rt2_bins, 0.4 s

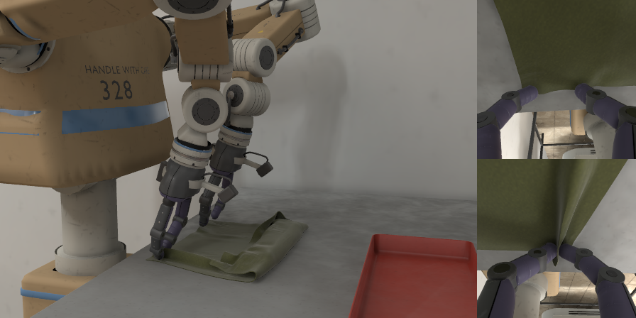R 186 -84 17, -31 1 -95, -4 -100 0, 0, tips 0 -7 147, 0 9 147. L 192 116 24, -31 1 -95, -4 -100 0, 39, tips 0 28 146, 0 -28 146. Base. Camera 559 -875 286, -30 94 -15, 95 30 0

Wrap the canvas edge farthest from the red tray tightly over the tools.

0 128 128 128 128 128 128 254 128 128 128 128 128 128 128 132 122 128 128 128 192 128 126 128 128 131 128 128 128 128
